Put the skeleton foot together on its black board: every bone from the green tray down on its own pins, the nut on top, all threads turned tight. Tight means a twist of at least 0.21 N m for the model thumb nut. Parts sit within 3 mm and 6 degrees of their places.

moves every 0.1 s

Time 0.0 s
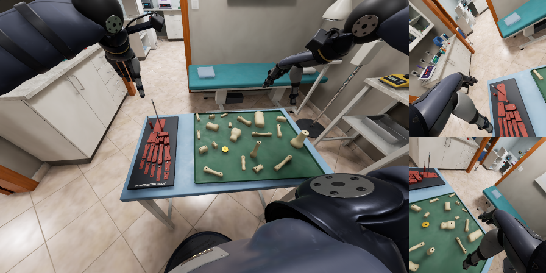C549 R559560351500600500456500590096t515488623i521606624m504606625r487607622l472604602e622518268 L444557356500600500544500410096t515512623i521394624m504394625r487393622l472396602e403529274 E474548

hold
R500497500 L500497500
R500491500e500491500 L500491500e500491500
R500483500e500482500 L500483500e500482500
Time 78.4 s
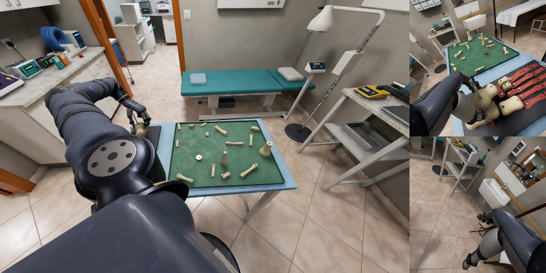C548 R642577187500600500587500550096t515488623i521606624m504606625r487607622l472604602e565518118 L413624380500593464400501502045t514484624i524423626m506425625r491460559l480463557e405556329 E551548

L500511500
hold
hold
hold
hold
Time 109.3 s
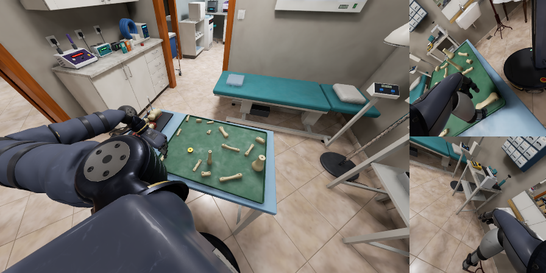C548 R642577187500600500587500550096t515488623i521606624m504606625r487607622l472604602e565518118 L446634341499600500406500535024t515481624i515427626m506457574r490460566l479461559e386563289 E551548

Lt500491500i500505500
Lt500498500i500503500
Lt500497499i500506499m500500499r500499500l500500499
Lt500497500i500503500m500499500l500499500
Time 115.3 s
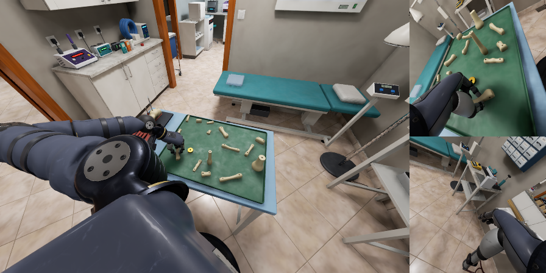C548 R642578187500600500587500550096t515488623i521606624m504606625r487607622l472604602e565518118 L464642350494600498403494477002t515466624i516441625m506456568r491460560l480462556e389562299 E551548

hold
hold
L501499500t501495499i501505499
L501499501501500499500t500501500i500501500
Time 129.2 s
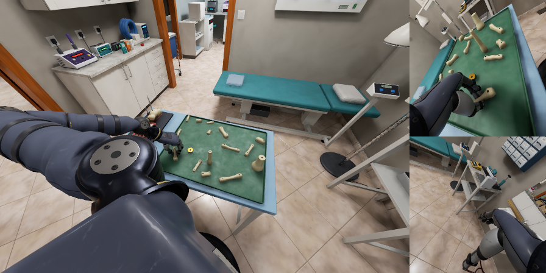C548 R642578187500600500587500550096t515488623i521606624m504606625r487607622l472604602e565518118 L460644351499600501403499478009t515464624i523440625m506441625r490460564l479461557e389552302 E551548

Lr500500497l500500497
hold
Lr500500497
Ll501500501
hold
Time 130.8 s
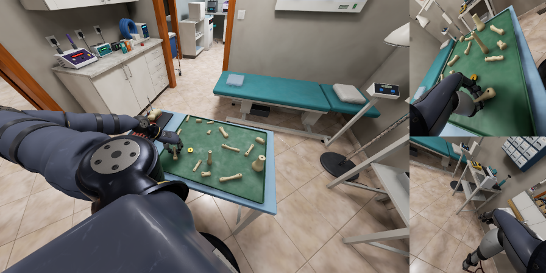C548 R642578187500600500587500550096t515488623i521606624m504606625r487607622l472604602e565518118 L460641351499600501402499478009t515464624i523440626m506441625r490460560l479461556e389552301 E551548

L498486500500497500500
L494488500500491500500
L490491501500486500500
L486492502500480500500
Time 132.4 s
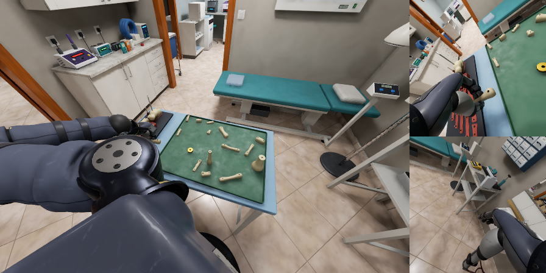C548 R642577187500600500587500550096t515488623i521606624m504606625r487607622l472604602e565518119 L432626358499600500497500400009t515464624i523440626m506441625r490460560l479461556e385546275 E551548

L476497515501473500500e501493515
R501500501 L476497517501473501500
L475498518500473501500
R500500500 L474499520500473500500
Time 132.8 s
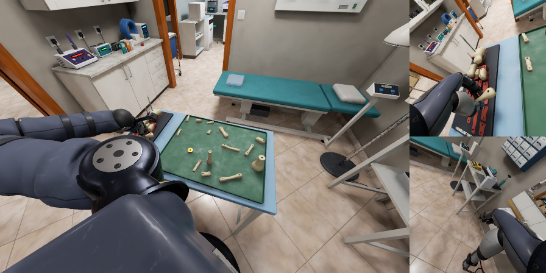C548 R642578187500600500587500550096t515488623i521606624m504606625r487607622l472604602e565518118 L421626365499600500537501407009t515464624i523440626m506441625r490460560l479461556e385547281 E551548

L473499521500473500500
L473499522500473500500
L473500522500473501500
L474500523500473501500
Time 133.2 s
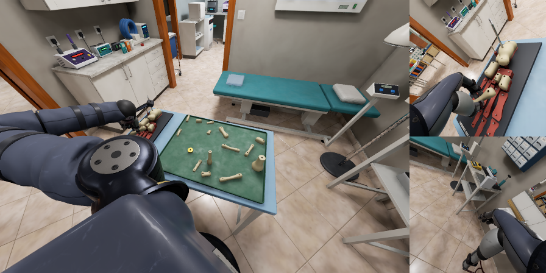C548 R642578187500600500587500550096t515488623i521606624m504606625r487607622l472604602e565518118 L411625373500600500567500426009t515464624i523440626m506441625r490460560l479461556e386551291 E551548

L474501523500473501500e506511528
L474508522501474501500
L477516519501477501500
L485522512500486500500
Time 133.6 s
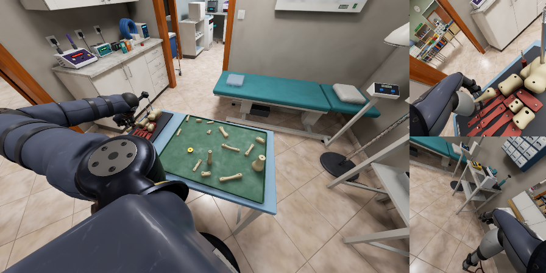C548 R642577187500600500587500550096t515488623i521606624m504606625r487607622l472604602e565518118 L399627382499600500590501457009t515464624i523440626m506441625r490460560l479461556e389555303 E551548

L493523505500494500500
L498515501
hold
hold
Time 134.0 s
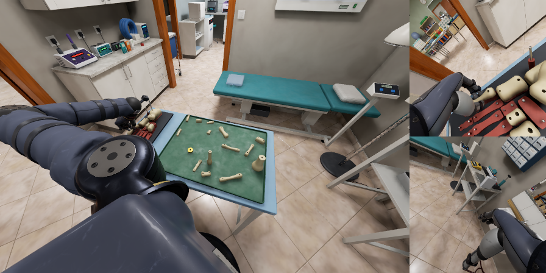C548 R642577187500600500587500550096t515488623i521606624m504606625r487607622l472604602e565518118 L397635384499600500594501465009t515464624i523440626m506441625r490460560l479461556e391556307 E551548

hold
L500503499501500500500
L500505499502500499500
L500505499502500499500
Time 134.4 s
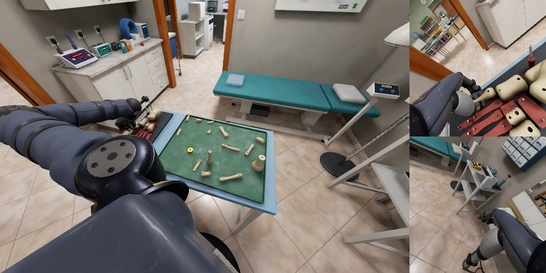C548 R642577187500600500587500550096t515488623i521606624m504606625r487607622l472604602e565518118 L397636384499600501594502465009t515464624i523440626m506441625r490460560l479461556e391556307 E551548

L500504500
L500504500
L500503500
L500502500
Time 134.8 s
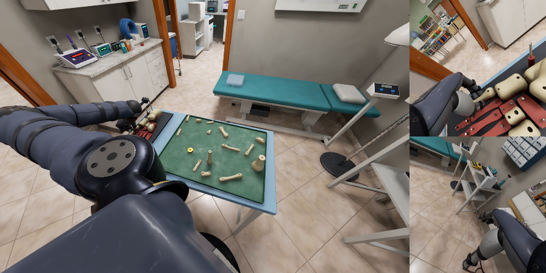C548 R642577187500600500587500550096t515488623i521606624m504606625r487607622l472604602e565518118 L397638384499600502594501465009t515464624i523440626m506441625r490460560l479461556e391556307 E551548

hold
hold
hold
L500501500t500496499i500502499m500502499
L500502500t500501500i500501500m500501500
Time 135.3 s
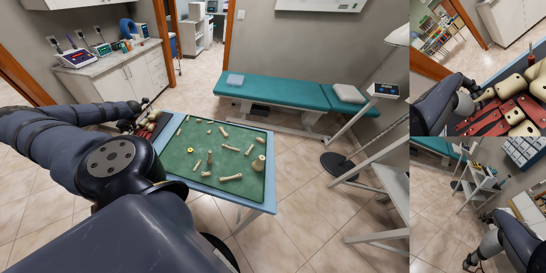C548 R642577187500600500587500550096t515488623i521606624m504606625r487607622l472604602e565518118 L397638384499600502594501465009t515464624i523440626m506441625r490460560l479461556e391556307 E551548

Lt500502500i500498500m500498500
Lt500502500i500497500m500497500
Lt500502500i500496500m500496500
L500499500t500503500i500498500r500500502l500500501
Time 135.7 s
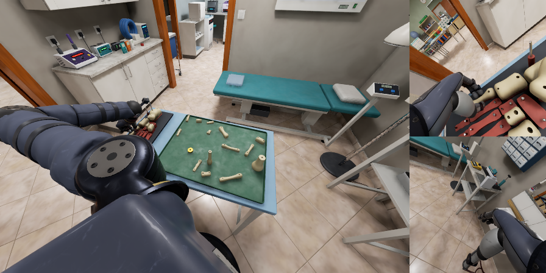C548 R642577187500600500587500550096t515488623i521606624m504606625r487607622l472604602e565518118 L397639384499600503594502465015t515467624i523437626m507437625r490460560l479461556e391556307 E551548

L500494500l500500502
L500489500l500500503
L501486500r500500502l500500502
L502486500r500500502l500500502
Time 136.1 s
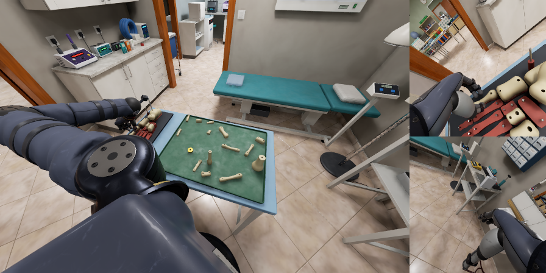C548 R642577187500600500587500550096t515488623i521606624m504606625r487607622l472604602e565518118 L397634384499600503594502465018t515469624i523437626m507437625r490460563l479461558e391555306 E551548

L508486501500502500500r500500502e499502497
L516486503500504500500r500500502
L526485506500507500500r500500502
L534484508500509500500
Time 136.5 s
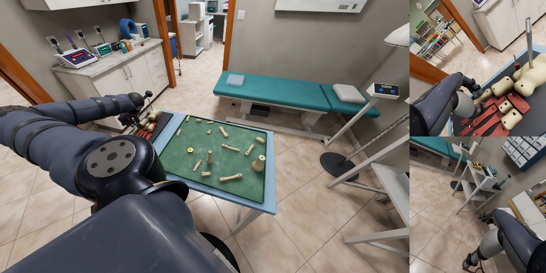C548 R642578187500600500587500550096t515488623i521606624m504606625r487607622l472604602e565518119 L405628386499600503591502458018t515469624i523437626m507437625r490460565l479461559e391556306 E551548

L544480511499511500500
L551477512499513500500
L554477513499515500500e511501522
L555478513500515500500e514502525
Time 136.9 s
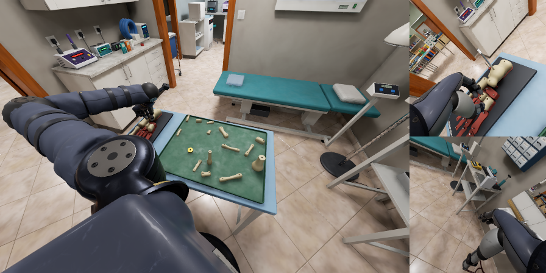C548 R642577187500600500587500550096t515488623i521606624m504606625r487607622l472604602e565518118 L427618392500600502581501441018t515469624i523437626m507437625r490460565l479461559e394554314 E551548

L557481513500515500500e517501528
L558486513500515500500e520500530
L560493514499516500500
L560499515499516500500
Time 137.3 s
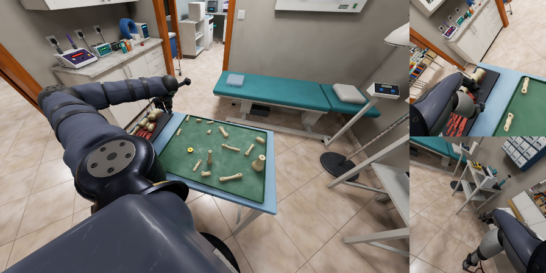C548 R642577187500600500587500550096t515488623i521606624m504606625r487607622l472604602e565518119 L449613397500600501567501426018t515469624i523437626m507437625r490460565l479461559e403554327 E551548

L559506514500516500500
L558511514500515499500
L557516513500515499500
L556520513500515500500
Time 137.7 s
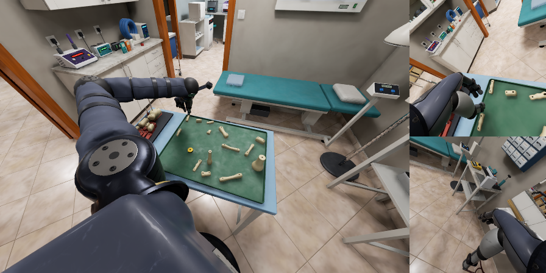C548 R642577187500600500587500550096t515488623i521606624m504606625r487607622l472604602e565518118 L477618403500600501546500411018t515469624i523437626m507437625r490460565l479461559e417554341 E551548

L555524512500515500500
L554525512500514500500e541503524
L552524512500514500500e541502520
L547522512500513500500
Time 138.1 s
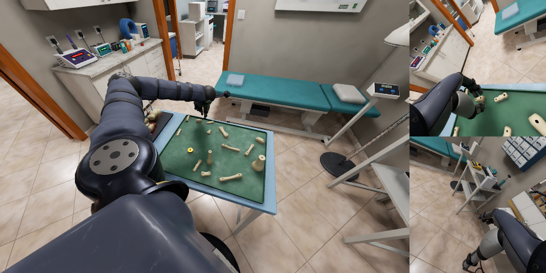C548 R642578187500600500587500550096t515488623i521606624m504606625r487607622l472604602e565518118 L500629409499600500526500403018t515469624i523437626m507437625r490460565l479461559e434556351 E551548

L532523507500508500500
L516521504500504499500
L505513501
hold
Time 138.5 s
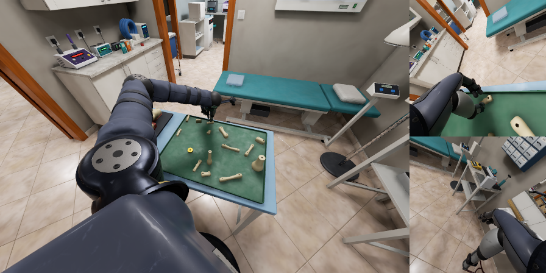C548 R642578187500600500587500550096t515488623i521606624m504606625r487607622l472604602e565518118 L507636410500600499521499402018t515469624i523437626m507437625r490460565l479461559e443559354 E551548

L499500500501500500500
hold
hold
L501500500
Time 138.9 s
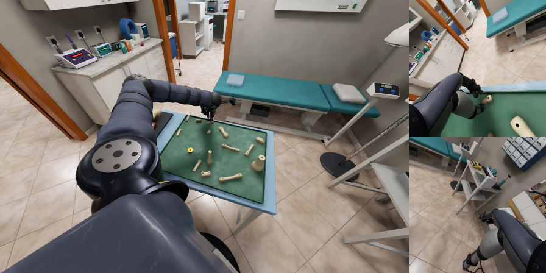C548 R642578187500600500587500550096t515488623i521606624m504606625r487607622l472604602e565518118 L507636410500600500521500402018t515469624i523437626m507437625r490460565l479461559e443559354 E551548

L500500500
L499504500t500503500i500497500m500497500
L499512500
L500516501t500503500
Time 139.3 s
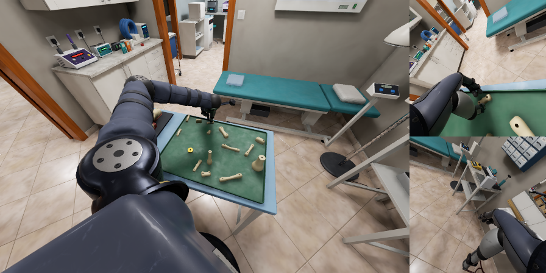C548 R642578187500600500587500550096t515488623i521606624m504606625r487607622l472604602e565518119 L507639410500600500521500402022t515471624i523435626m507434625r490460565l479461559e444559354 E551548

L500516501
L500511500500500499500
hold
L500503500i501496501
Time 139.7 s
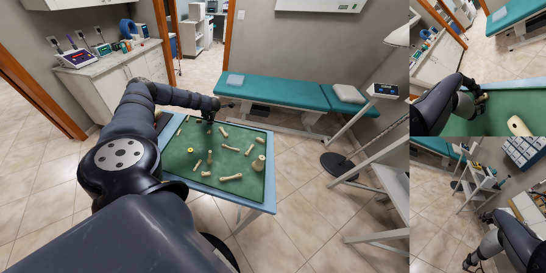C548 R642578187500600500587500550096t515488623i521606624m504606625r487607622l472604602e565518119 L507643411501600501521500402022t515472624i523437625m507434625r490460565l479461559e445561355 E551548

R500500501 L501503501i501496501
Li501495501
Lt500495500i501502501m500505500
hold
Lt500495500i501503501m500506500
Lt500496500i500505500m500506500
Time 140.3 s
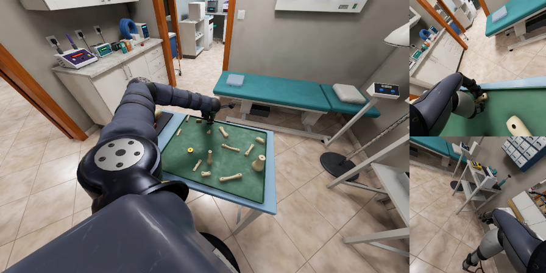C548 R642578187500600500587500550096t515488623i521606624m504606625r487607622l472604602e565518118 L507644410500600500521500402014t515468624i524440625m507438626r490460565l479461559e445561354 E551548

Lt500496500i500505500m500506500
L499499500t500501500i500501500m500503500
Lt501495498i499502499m500502498
R500500501 Lt501491497i499503499m499502498r500500497l500500498
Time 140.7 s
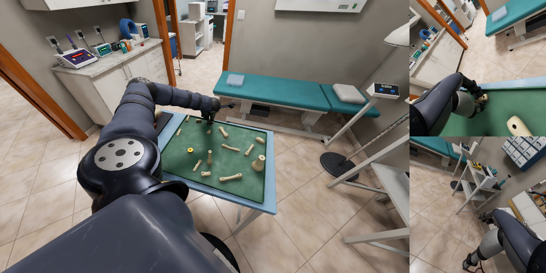C548 R642578187500600500587500550096t515488623i521606624m504606625r487607622l472604602e565518119 L507643411500600500521500402012t515469625i524442626m507442626r490460565l479461559e445561354 E551548

Ll501500497
Li500504499m500503499
Lm500504498r500500497l501499497
hold
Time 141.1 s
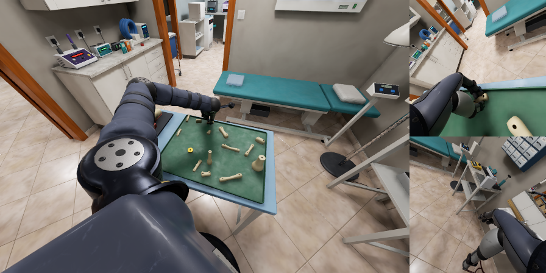C548 R642578187500600500587500550096t515488623i521606624m504606625r487607622l472604602e565518118 L507643411500600500521500402010t515466624i524442626m506441626r490460563l479461557e445561354 E551548

Lr500500497l500500498
Ll501501500
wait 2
Ll501500501
Lm500503499
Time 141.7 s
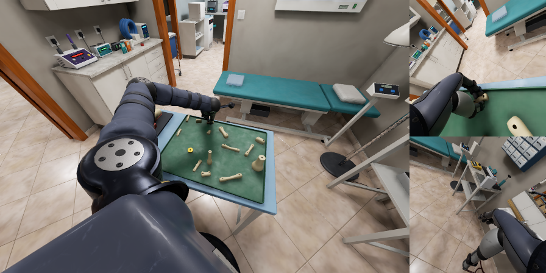C548 R642578187500600500587500550096t515488623i521606624m504606625r487607622l472604602e565518118 L507643411500600500521500402010t515467624i524442626m506441625r491460560l480461555e445561354 E551548

hold
hold
hold
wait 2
L500494500
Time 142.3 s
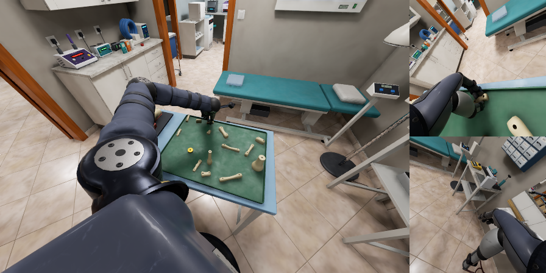C548 R642578187500600500587500550096t515488623i521606624m504606625r487607622l472604602e565518118 L507643411500600500521500402010t515467624i524442626m507441625r491460560l480461555e445561354 E551548

L500489500
L499486499
L496486497500499500500
L489489493500497500500
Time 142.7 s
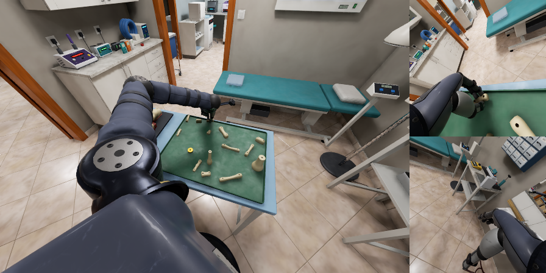C548 R642578187500600500587500550096t515488623i521606624m504606625r487607622l472604602e565518118 L506638410500600500521500402010t515467624i524442626m507441625r491460560l480461555e442560354 E551548

L482492489500495500500
L474493485501492500500
L467492480501490500500
L458492474500488500500
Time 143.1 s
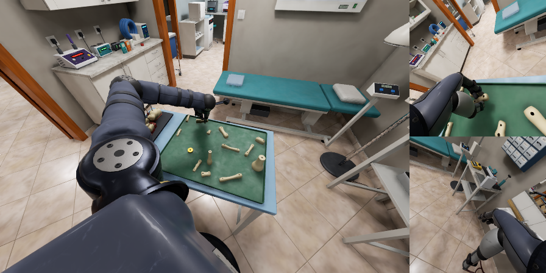C548 R642578187500600500587500550096t515488623i521606624m504606625r487607622l472604602e565518118 L498635405501600501530501404010t515467624i524442626m507441625r491460560l480461555e433558350 E551548

L451490469500486500500
L447489467501485500500
L446489467501485501500
Re500501500 L445491469500484501500e461495469
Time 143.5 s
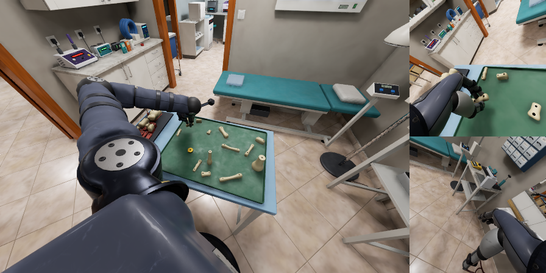C548 R642578187500600500587500550096t515488623i521606624m504606625r487607622l472604602e565518118 L474630390500600503551503414010t515466624i524442626m507441625r491460560l480461555e416555340 E551548

R500500499 L444493472500484501500
R500500500 L442495474500484501500
L439496477500483501500
L438498481501483501500e470495459
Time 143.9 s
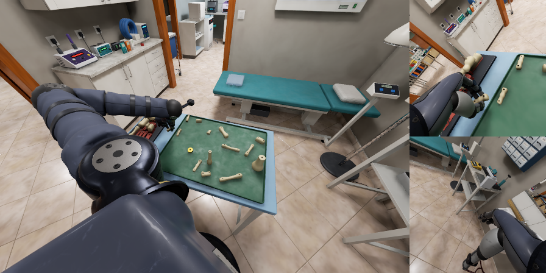C548 R642577187500600500587500550096t515488623i521606624m504606625r487607622l472604602e565518118 L449627379498600504570504429010t515466624i524442626m507441625r491460560l480461555e400552324 E551548

L439500484501483501500e474497459
L438502487501483501500
L437503491500483501500
L437505493500483501500
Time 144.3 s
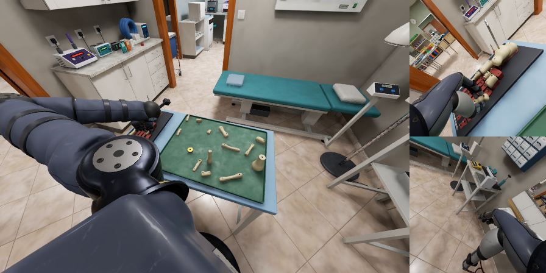C548 R642577187500600500587500550096t515488623i521606624m504606625r487607622l472604602e565518119 L422627373496600505586506449010t515466624i524442626m507441625r491460560l480461555e391549307 E551548

L437506494501483501500e491497475
L439506495501484501500e492501477
R500500500 L445507495501485501500
L463513497500490501500
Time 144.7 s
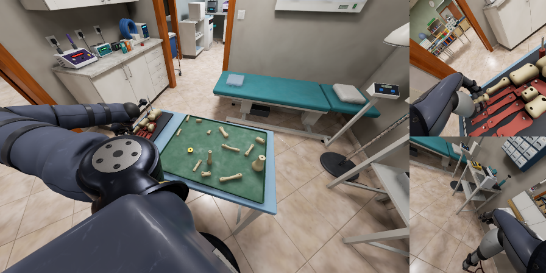C548 R642577187500600500587500550096t515488623i521606624m504606625r487607622l472604602e565518118 L399630371495600505595507468010t515466624i524442626m507441625r491460560l480461555e388549297 E551548

L482518499500495501500
L494513500
hold
hold
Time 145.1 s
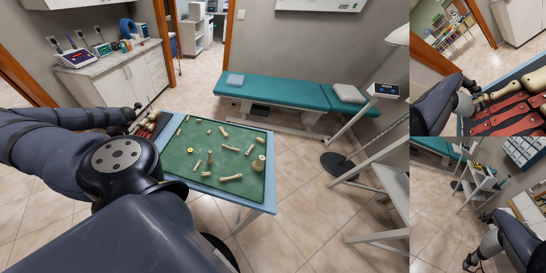C548 R642577187500600500587500550096t515488623i521606624m504606625r487607622l472604602e565518118 L391636370494600504597507475010t515466624i524442626m507441625r491460560l480461555e388550298 E551548

hold
hold
L501503501501499501500
L501506501
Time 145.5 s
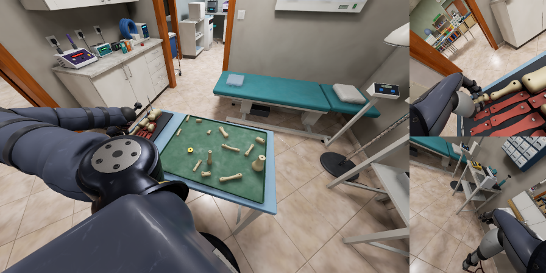C548 R642578187500600500587500550096t515488623i521606624m504606625r487607622l472604602e565518119 L391636370493600505597508476010t515466624i524442626m507441625r491460560l480461555e388550299 E551548

L501506500
L500504500
L500503500
L500503500
